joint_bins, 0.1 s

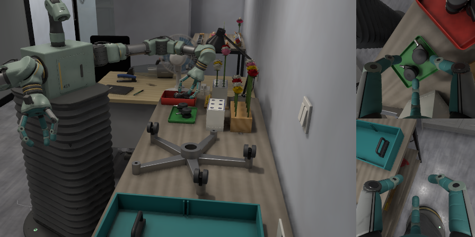R joints 111 77 -93 126 -147 112 -5, 463 -439 230, 51 -26 -82, -85 -32 -42, 60, tips 0 -38 147, 33 19 147, -33 19 146. L joints 96 70 -99 69 -121 136 52, 396 514 115, -33 -29 -90, -25 94 -22, 68, tips 0 42 147, 36 -21 147, -36 -21 147. Torso joints 303. Base. Camera 1391 -1060 742, -51 77 -39, 83 56 1

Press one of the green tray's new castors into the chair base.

128 128 128 128 128 128 128 108 128 128 128 128 128 128 128 128 128 117 131 134 133 135 116 141 122 128 128 128 128 128 128 128 128 128 128 128 128 128
